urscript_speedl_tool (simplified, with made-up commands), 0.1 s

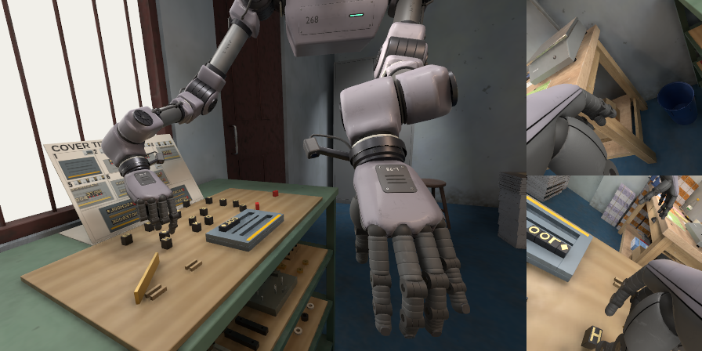R -245 226 542, 0 100 0, 77 0 -64, 17, tips 15 24 124, 22 69 126, 5 44 74, -11 40 66, -27 37 59. L 120 187 256, 0 100 0, 12 0 99, 96, tips 15 12 123, 26 -105 124, 5 -106 125, -16 -106 122, -40 -102 103. Base. Camera 292, -1 21 98, 100 5 0

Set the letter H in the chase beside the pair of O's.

right: speedl(in_tool([-0.006, -0.001, 0.009, 0.00, 0.00, 0.00]), a=5)
right: rq_move(209)
right: set_thumb([0.000, 0.000, 0.000])
right: set_index([0.000, 0.000, 0.000])
right: set_middle([0.000, 0.000, 0.000])
right: set_ring([0.000, 0.000, 0.000])
right: set_little([0.000, 0.000, 0.000])
left: speedl(in_tool([0.000, 0.000, 0.000, 0.00, 0.00, 0.00]), a=5)
left: rq_move(0)
left: set_thumb([0.000, 0.000, 0.000])
left: set_index([0.000, 0.000, 0.000])
left: set_middle([0.000, 0.000, 0.000])
left: set_ring([0.000, 0.000, 0.000])
left: set_little([0.000, 0.000, 0.000])
set_base([0.000, 0.000, 0.00])
